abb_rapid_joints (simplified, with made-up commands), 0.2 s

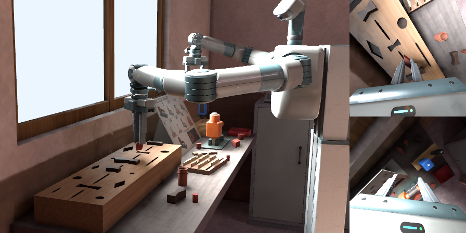R joints 101 75 -85 102 -84 105 -92, 515 -523 290, 0 0 -100, -87 -50 0, 73. L joints 83 44 -82 92 85 -94 102, 651 281 153, -1 -1 -100, -81 59 1, 20. Torso joints 698. Base. Camera 302 1882 528, 13 -98 -17, -99 -14 2
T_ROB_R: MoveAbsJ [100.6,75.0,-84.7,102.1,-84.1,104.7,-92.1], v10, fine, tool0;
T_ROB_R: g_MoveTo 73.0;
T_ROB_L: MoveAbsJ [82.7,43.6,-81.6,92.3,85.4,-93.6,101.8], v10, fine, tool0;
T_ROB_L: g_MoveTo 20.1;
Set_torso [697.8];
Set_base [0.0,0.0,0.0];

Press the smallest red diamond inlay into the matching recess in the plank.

T_ROB_R: MoveAbsJ [100.7,75.0,-84.6,102.1,-84.0,104.8,-92.1], v10, fine, tool0;
T_ROB_L: MoveAbsJ [84.1,43.9,-82.7,80.2,85.2,-92.2,91.5], v300, fine, tool0;
T_ROB_L: g_MoveTo 0.5;
Set_torso [696.8];
